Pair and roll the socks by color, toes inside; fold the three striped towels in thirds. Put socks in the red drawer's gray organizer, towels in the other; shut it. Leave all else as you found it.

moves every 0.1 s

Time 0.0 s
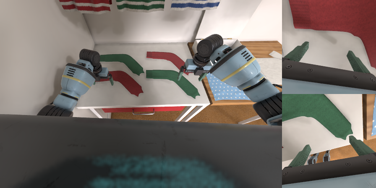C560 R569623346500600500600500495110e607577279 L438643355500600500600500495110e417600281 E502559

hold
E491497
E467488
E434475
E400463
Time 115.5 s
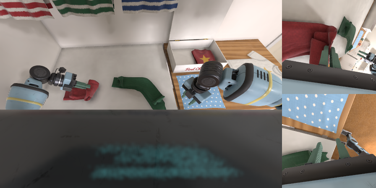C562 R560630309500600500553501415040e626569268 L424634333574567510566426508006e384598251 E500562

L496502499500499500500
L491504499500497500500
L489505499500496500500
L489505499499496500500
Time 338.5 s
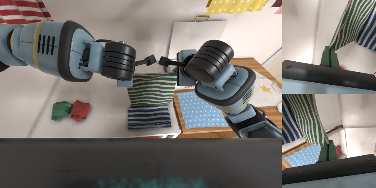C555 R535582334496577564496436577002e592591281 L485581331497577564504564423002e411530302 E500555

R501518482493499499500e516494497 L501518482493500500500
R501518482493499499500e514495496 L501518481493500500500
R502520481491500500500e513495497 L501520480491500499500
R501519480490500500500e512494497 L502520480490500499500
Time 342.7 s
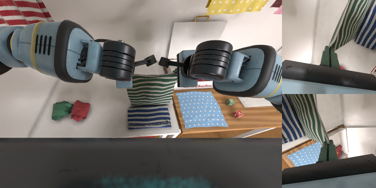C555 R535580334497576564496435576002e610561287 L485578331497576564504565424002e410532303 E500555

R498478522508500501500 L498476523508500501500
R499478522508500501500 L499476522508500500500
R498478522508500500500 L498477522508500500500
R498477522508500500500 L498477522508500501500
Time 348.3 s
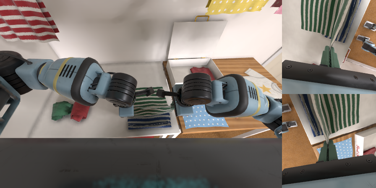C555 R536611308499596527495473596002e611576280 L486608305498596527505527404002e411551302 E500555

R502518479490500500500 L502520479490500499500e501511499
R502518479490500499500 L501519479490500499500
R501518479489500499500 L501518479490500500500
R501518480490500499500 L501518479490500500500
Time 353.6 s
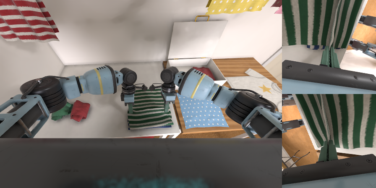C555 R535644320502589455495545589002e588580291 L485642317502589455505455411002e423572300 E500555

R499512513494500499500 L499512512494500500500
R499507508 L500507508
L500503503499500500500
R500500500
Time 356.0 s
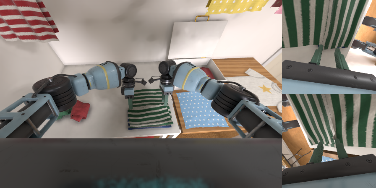C555 R535643332502587452495549587034e576577296 L485641326503587452505451413034e431571301 E500555

R499497507 L499496507501500500500
R499497507501500500500 L499497507501500500500
L500498505501500500500
hold
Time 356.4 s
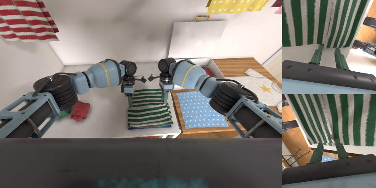C555 R535641334502588453495547588034e575576297 L484640329503588453505453412034e432570301 E500555

L500500500
hold
R500500502501500500500 L499500502501500500500
R500500510505500500500 L500499511505500500500
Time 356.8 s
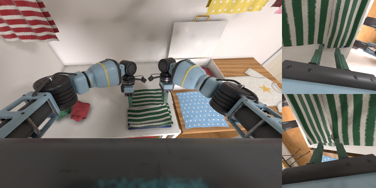C555 R535641335502589454495546589034e575576297 L484640329503589454505454411034e432570301 E500555

R500499518509500501500 L500498522509500501500
R500498522510500501500 L501498527510500501500
R500498523511500501500e501491503 L501499527511500501500
R499498522511500501500e502492503 L501498527511500501500
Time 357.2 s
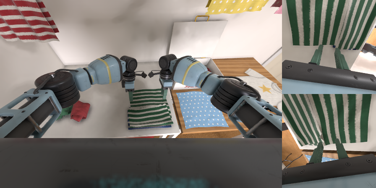C555 R535641344501595468494532595034e575573298 L485640341502595468505468405034e435568302 E500555

R500499522511500500500 L500498527511500501500
R499505524513500500500 L499504527513500501500
R498509527516500501500 L499509528516500501500e499496502
R498512528516500501500 L498511528517500501500
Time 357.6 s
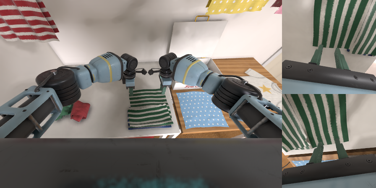C555 R535643355501599488494512599034e575572298 L485642352500599488506488401034e436565303 E500555

R499511526515500501500 L498510526515500501500
R498505516510500501500 L499506517510501500500
R500502505
hold
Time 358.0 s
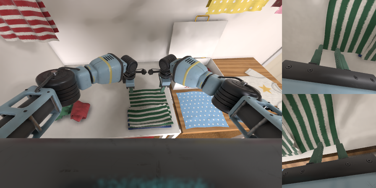C555 R534645361500600500494500600034e576573298 L484644358500600500505500400034e436566303 E500555

R500500500
R500501500
R500506502 L500505500
R500511504 L500511500
R500514506 L501514500499499500500
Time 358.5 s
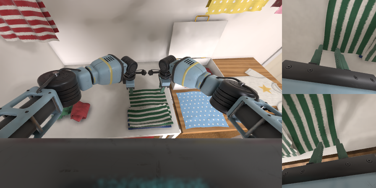C555 R534648362500600499494501600034e573574298 L484646358500600500505500400034e437567303 E500555

R501512506 L500512501
R501508503 L501507501
R500503501500500500500
hold
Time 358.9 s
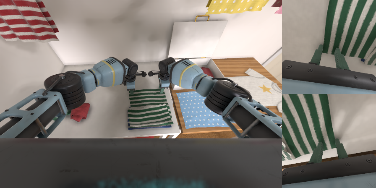C555 R535651363500600499494501600034e570575298 L485649358500600499506499400034e440569302 E500555

hold
R500502500 L499503500
R500504500 L499505500
R500505499 L500506500
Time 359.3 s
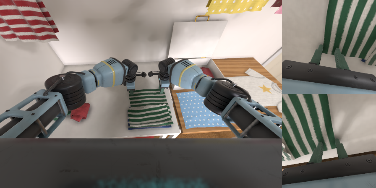C555 R535652363500600499494501600034e569575298 L484650358500600499506499400034e440570302 E500555

R500505500 L500505500
hold
hold
hold
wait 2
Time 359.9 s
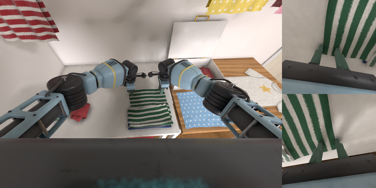C555 R535653363500600499494501600034e568576298 L484652358500600499506499400034e441570301 E500555

L500501501
L500503501
hold
hold
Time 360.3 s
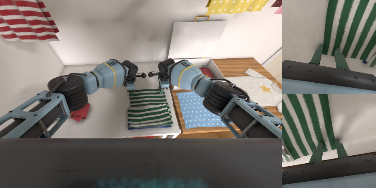C555 R535653363500600500494500600034e568576298 L484652359500600499506499400034e442570301 E500555

R501502498499500500495 L500502498500501500495
R501502496 L501502496
R501502495500500500495 L500502496500500500495
R501502495 L500502495
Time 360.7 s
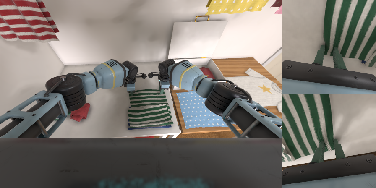C555 R535653362500600500494500600026e570576297 L485652357500600499505499400024e440570301 E500555

R501502495499500500495 L500502495500500500495
R500502495 L500502496
R500502497499500500495 L500502498500500500495
R501502498
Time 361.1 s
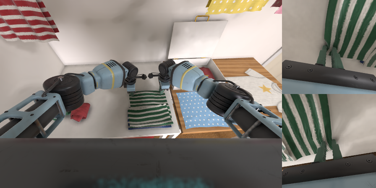C555 R535653361500600499494501600017e572576297 L485652356500600500505500400015e438571301 E500555

R501502499500501500495 L500502499499500500495
hold
R501502499499500500496 L500502500500500500497
hold
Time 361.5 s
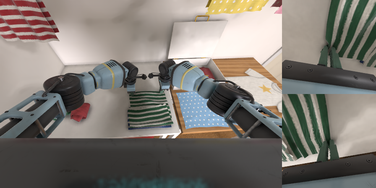C555 R535653361500600499494501600007e572577297 L485652356500600499505499400008e438571301 E500555

R500502499500500500497
hold
L499502499500500500497
hold
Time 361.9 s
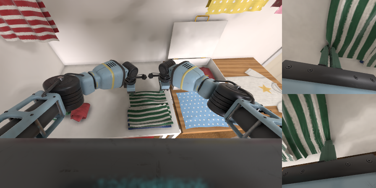C555 R535653360500600499494501600000e573577297 L485652356500600499505499400006e438571301 E500555

hold
R501502501499500500534 L500502502499500500527
R500502503 L499502503
R500502505 L499502504
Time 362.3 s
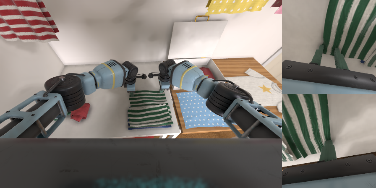C555 R535653361500600499495501600000e571576297 L485652357500600499505499400033e439571301 E500555

R500502505 L499502504
R500502504 L499501504
R500502504 L499501504
R500502503
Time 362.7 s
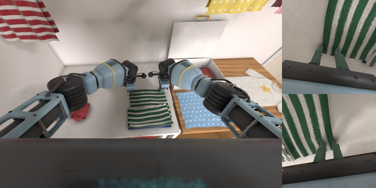C555 R535653363500600499495501600026e569576298 L485652358500600499505499400033e441571301 E500555

hold
hold
hold
R500501502 L500500502
R500500503499500499500 L500499503499500500500
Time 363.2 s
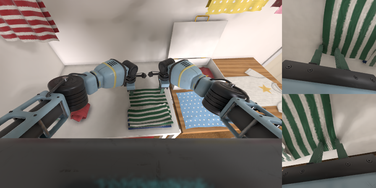C555 R535653364500600499494501600034e568576298 L484652359500600499505499400033e442571301 E500555

R500499504498500499500 L500497504498499500500
R500498504 L500497504
R500498502499500500500 L500498502499500500500
hold
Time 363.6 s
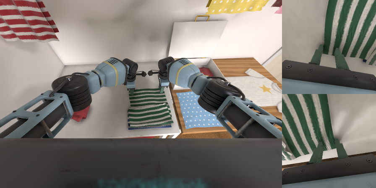C555 R535652365501600496495504600034e564574299 L485651360500600496506496400033e445570301 E500555

hold
hold
R500501501 L500501501
R500501503
R499501504 L500501501
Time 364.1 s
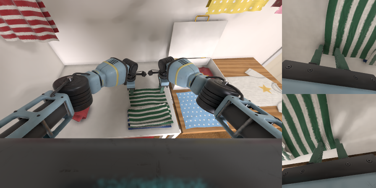C555 R535652365501600496494504600034e562574299 L484651360500600496506496400033e446570301 E500555

R499501503 L499502501
R500502502 L500503500
R500503501 L501503500
R500504500 L500503500
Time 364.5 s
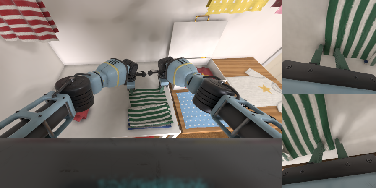C555 R535653366501600496494504600034e559573299 L485652360500600496506496400033e447571300 E500555

R500504500 L500504500
hold
hold
R501504498500500500495 L500503498500500500495
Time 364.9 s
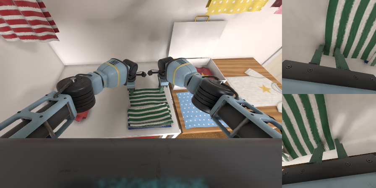C555 R535653367501600497495503600033e558573299 L485652361500600496506496400033e448571301 E500555

R501504496 L500503496
R501504494499500500495 L500503495500500500495
R501504493 L500503495500500500495
R501504494500500500495 L500503495500500500495
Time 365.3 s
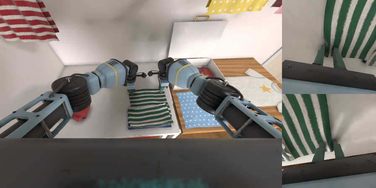C555 R535653364501600497494503600020e563574299 L485652358500600497505497400021e444571301 E500555

R501504494 L500503496500500500495
R501504496499500500495 L500503497500500500495
R501504497499500500500 L500503498500500500495
R501504499500500500496 L500503500500500500495
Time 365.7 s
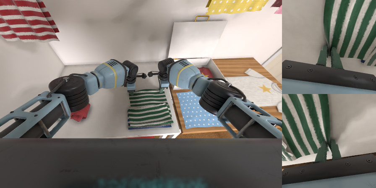C555 R535653363501600497494503600014e565575298 L485652357500600497505497400012e442571301 E500555

L500503500500500500496
R501504500500500500497
L499503501500500500497
R501504500500500500497
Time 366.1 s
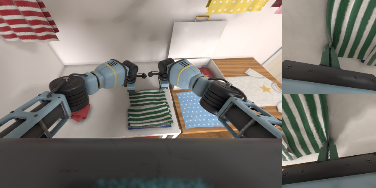C555 R535653363501600497494503600003e566575298 L485652358500600497505497400003e442571301 E500555

hold
hold
L499503500500500500497
R501501500 L500500500
